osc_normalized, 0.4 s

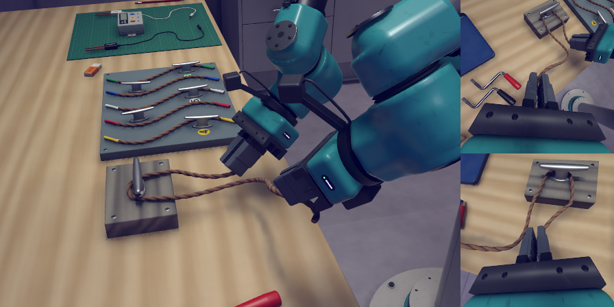R 749 27 918, 77 4 -64, 6 -100 2, 6. L 771 237 1016, 36 -65 -67, -87 -50 1, 6. Camera 1045 661 1383, -35 -77 -54, -90 43 -3

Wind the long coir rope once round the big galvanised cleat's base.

[-0.020, -0.001, -0.001, 0.000, 0.000, 0.000, 1.00, 0.018, 0.012, 0.022, -0.001, 0.001, 0.009, 1.00]
